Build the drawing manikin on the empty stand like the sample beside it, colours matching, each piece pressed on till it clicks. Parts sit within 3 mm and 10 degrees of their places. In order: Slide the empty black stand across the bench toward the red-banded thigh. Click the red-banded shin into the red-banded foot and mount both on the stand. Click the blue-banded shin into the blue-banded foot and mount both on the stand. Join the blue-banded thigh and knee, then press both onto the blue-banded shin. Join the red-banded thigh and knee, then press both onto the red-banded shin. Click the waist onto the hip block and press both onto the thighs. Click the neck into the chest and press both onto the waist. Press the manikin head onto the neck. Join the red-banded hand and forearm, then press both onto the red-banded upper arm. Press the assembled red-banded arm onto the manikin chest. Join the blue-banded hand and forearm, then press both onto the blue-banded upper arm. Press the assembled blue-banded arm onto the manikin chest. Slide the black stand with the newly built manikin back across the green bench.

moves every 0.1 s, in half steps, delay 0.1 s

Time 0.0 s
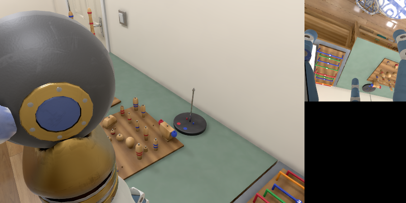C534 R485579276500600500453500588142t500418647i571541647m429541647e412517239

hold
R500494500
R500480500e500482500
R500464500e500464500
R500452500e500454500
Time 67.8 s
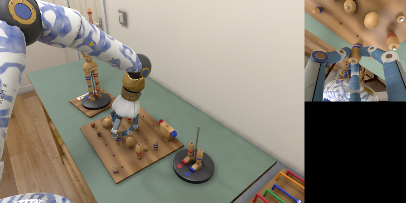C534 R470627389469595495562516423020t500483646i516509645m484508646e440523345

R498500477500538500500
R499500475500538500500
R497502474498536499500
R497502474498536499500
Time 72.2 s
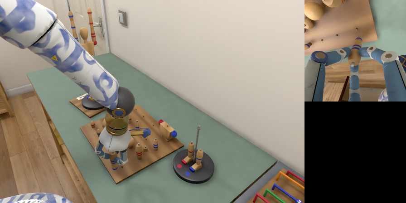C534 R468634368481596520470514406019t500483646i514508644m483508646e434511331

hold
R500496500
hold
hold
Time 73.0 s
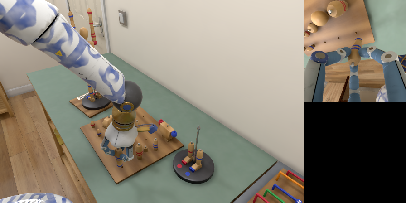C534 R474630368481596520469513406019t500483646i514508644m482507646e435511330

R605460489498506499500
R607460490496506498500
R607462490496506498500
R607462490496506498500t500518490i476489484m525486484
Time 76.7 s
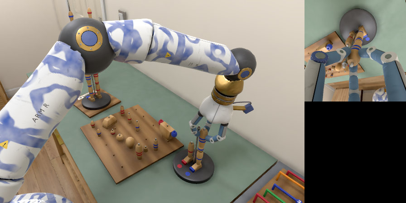C534 R539614371486598516458509410019t500482646i513508644m481506646e472535341

R500512500
R500520500
R500522500
R500526500i479487485
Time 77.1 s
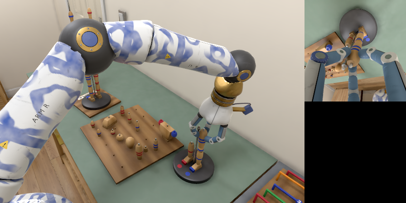C534 R539615372486598517458510410019t500482646i511508642m480504646e472535341

R500524500t500520489i482488488m529491483
hold
R499520502i484488490
hold
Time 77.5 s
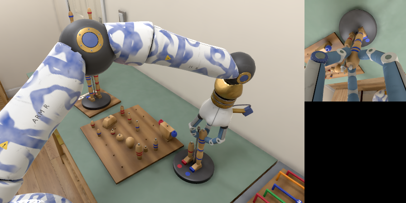C534 R539616371486598517458510410019t500483645i510508641m478504645e472535341

R499518502
R499508502
R499498502
R499494502
R497492501
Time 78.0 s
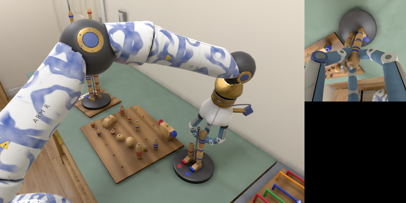C534 R539616371486598517458509410019t500483645i511509642m479504646e472535341

Rt500518490i482487488
hold
R500494500
hold
Rt500514493i485490491m523491488
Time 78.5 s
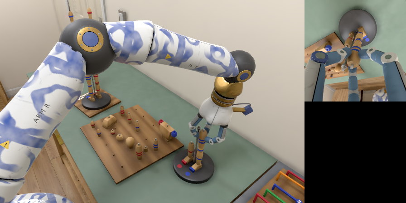C534 R539616371486598516458509410019t500483645i511509643m479505646e472535341

Rt500505498i495496498m508497497
Rt500499500i501500500m499500500
Rt500499500i501500500m499501500
Rt500498499i501500499m499501499
Rt500498499i501501499m499501499
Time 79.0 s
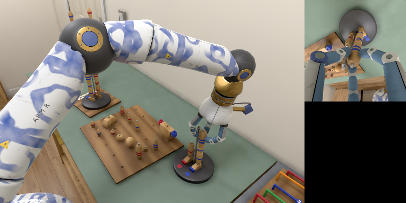C534 R539615372486598516458509410022t500482646i513510644m477506647e472535341

Rt500496500i502501500m497502500
Rt500497500i502502500
Ri501501500m499501500
Rt500498501i502501501m501502500
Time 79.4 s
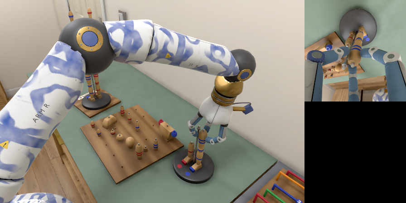C534 R539615372486598516458509410027t500479645i515511643m476507646e472535341

R500496500t500497501i504501502m502503500
R500478500i506501502m502504500
R500456500i505501502m501503500
R498446499m501502500
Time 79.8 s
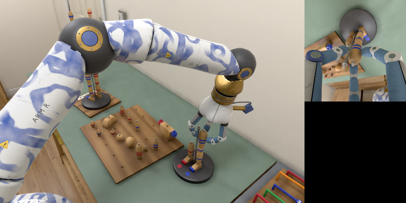C534 R539614372486598516458509410032t500476646i517512644m476510646e471534340

R494448499500498500500t500499500i502501501
R472468502498492499500m500501500e472480502
R447492508495484497500
R423520516493474496500
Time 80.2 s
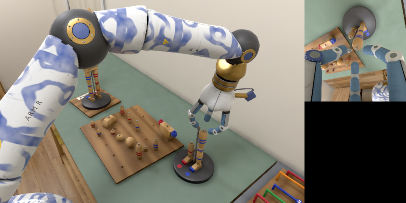C534 R537604371486598516460509409035t500474646i522513646m477512646e469530339

R412538521492468498500
R410550525490464497500
R411552527489462495500
R409550527492460494500
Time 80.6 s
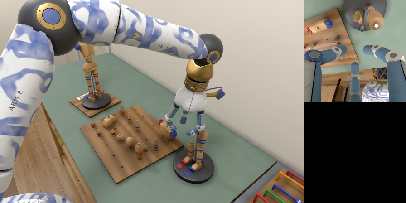C534 R519611375486599507481505402036t500474646i522513646m477513646e456526342

R407548526492462494500
R404550527492462494500
R406554528492464494500
R420546523495474496500
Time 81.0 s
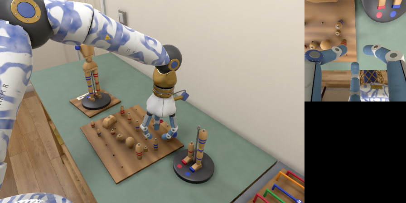C534 R500621380490599498509499400036t500474646i522513646m477513646e443524345

R441532516497482496500
R467516508e474504507
hold
hold
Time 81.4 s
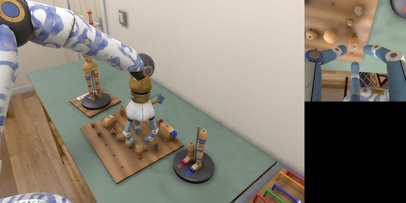C534 R487629384494600494523496403036t500474646i522513646m477513646e435525347

hold
hold
R500510500t500499500
R500520500t500503500i496497499m505498499
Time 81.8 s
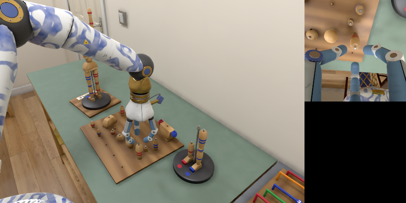C534 R487629384493600494523496403036t500474646i522513646m477513646e434525347

R500530500t500500501i500500501m501500500
R500536500t500503499i496497498m505497498
R501536498t500499501i502501501m498501501
R501530498t500499500
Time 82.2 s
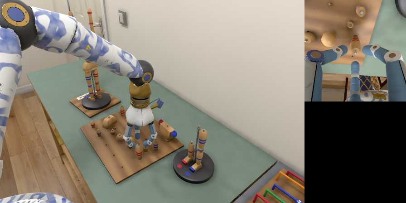C534 R487635384493600494523496403032t500475646i520512646m480512646e436527349

R500522500
R499516502
R500508500
hold
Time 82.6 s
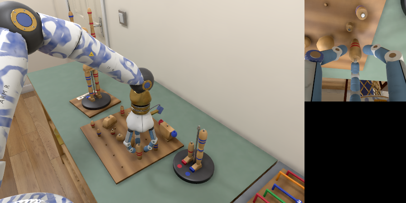C534 R487639384493600494523496403035t500474647i522513647m478513647e437530351

hold
hold
Rt500505500i495497500m505497500
hold
Rt500505500i495497500m505497500
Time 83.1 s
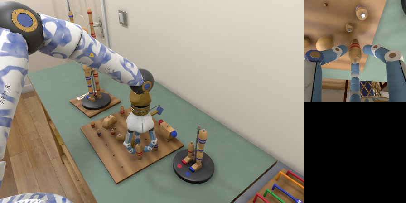C534 R487640384493600494523496403034t500475647i521512647m478512647e437530351

Rt500505500i495497500m505497500
Rt500505500i495497500m505497500
Rt500502500i497498499m503498499
Rt500507496i490494494m511494494
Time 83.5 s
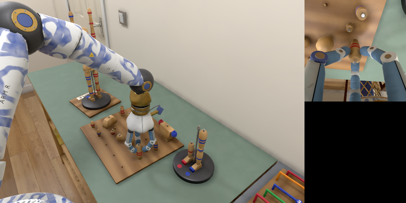C534 R487640384493600494523496403022t500481647i516509647m483509648e437530351

Rt500515492i480488487m520489487
Rt500521488i474485481m527485481
Rm526486482
R500492500i475486483m525486483
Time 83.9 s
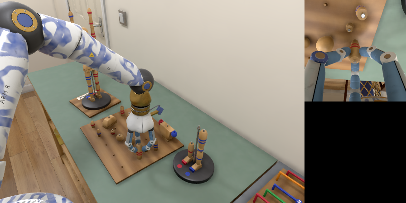C534 R487640384493600494523496403019t500482646i515508646m485508646e437530351

R497478501500498500500
R484470505500494500500
R461470512500490500500
R438470521500486500500
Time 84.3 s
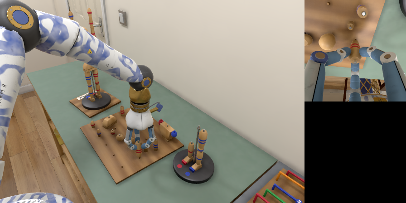C534 R486637384494600494524496403018t500482646i514508646m485508646e435528350

R427468531500480500500
R430472548500476500500
R437480569500474500500
R445488589500472500500
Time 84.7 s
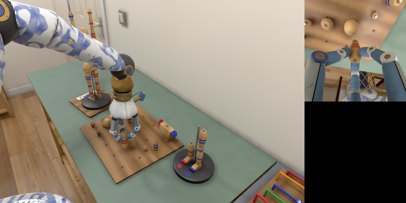C534 R472630391495600494537496407018t500482646i514508646m485508646e427524347

R447492599500470500500
R454496593502474501500
R464496574502484501500
R478498545502492501500
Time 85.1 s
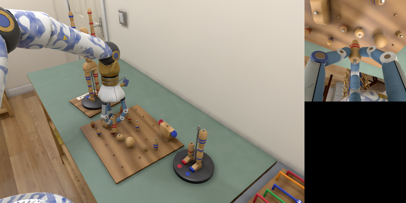C534 R461628410497600492555495417018t500482646i514508646m485508646e424531352

R490500520
hold
R502500501502500501500
hold
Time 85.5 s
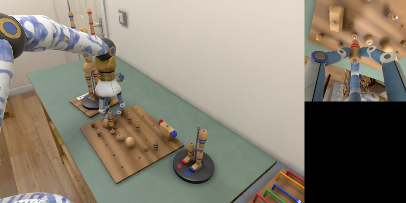C534 R458628416497600493558496419018t500482646i514508646m485508646e424535355

R501502498
R499508497503500499500
R498512499
R498514499503500499500
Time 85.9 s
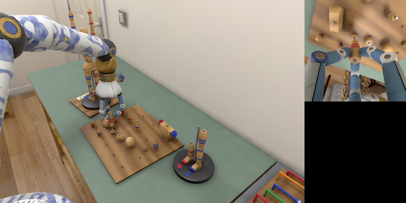C534 R458629416496600494558497419018t500482646i514508646m485508646e424534355

R500516500
R500518500502500501500
R500516500
R501510498
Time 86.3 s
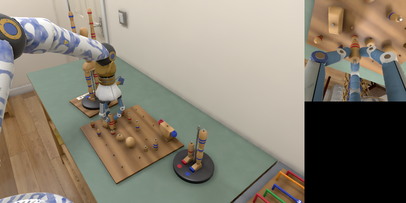C534 R458632416497600495558498419018t500482646i514508646m485508646e424535355

R500506500e494508504
R500506500
R500506500i476485484m526486483
R500504500
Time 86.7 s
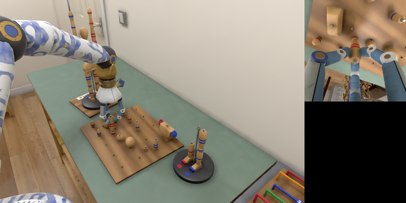C534 R458634416496600495558498419018t500482646i514508646m485508646e423536356

R500504500
hold
hold
hold
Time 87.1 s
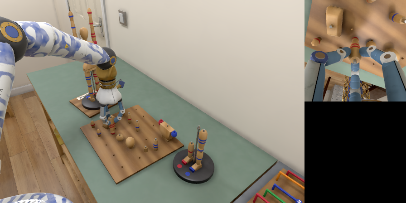C534 R458635416496600495558498419018t500482646i515508646m485508646e423537356

R500510500
R500522500
R500526500
R500528500t500519490i475485483
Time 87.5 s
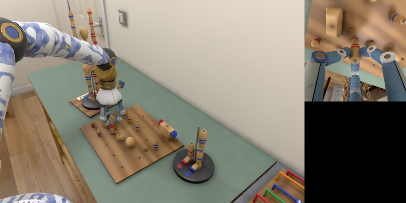C534 R458636416497600496558499419018t500483645i514508646m485508646e423537356

R498528499
R498524499
R499510497
R501494498
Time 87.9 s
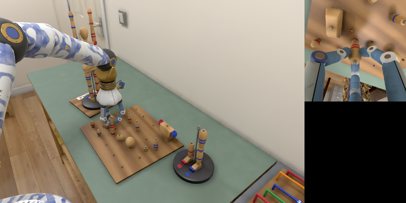C534 R458637416497600496558499419018t500483645i514508645m485508645e423538357

R500486500
R500480500
R499480497
R501486498
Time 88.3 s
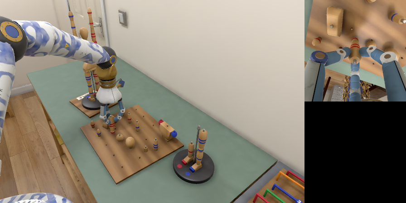C534 R458634416496600495558498419018t500482645i514508646m485508646e423536356

R500494500
hold
hold
hold
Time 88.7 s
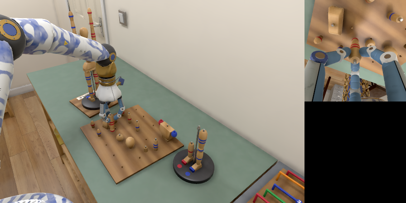C534 R458632416496600495558498419018t500482645i514508646m485508646e423535355

R521488493
R547476485
R576466473
R592462463
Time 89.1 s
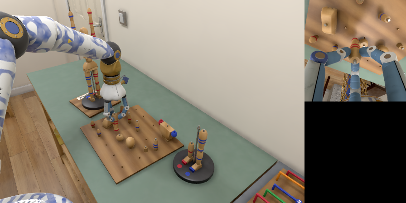C534 R464629414496600495558498419018t500482645i514508646m485508646e425534355

R599462453
R602466447
R600468447
R598470446501500498500
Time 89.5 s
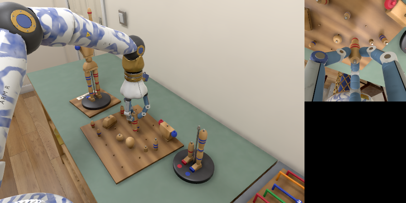C534 R485622404496600496558499419018t500482645i514508646m485508646e435530351

R600468447
R600468447e547498490
R602468447
R600470447
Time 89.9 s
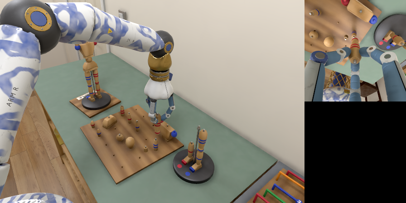C534 R506615393497600496558499419018t500482645i514508646m485508646e446528348

R600468447
R596470449
R578476458501500498500
R558482468
